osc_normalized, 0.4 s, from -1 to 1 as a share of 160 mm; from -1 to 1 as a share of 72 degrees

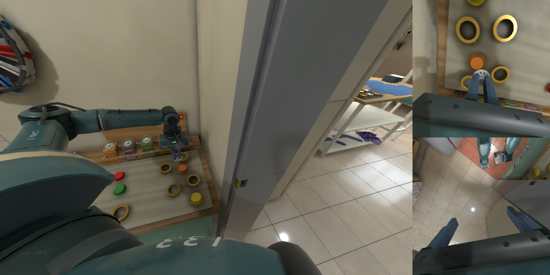R 348 -229 1291, 0 0 -100, 0 100 0, 110. L 418 363 920, -1 0 -100, -68 74 1, 11. Base. Head 29 40. Camera 104 41 1392, 67 36 -64, 48 -88 0

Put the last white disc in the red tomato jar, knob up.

[0.000, 0.000, 0.000, 0.000, 0.000, 0.000, -1.00, 0.524, 0.340, 0.122, 0.000, 0.000, 0.000, 1.00, 0.000, 0.000, 0.000, 0.000, 0.000]
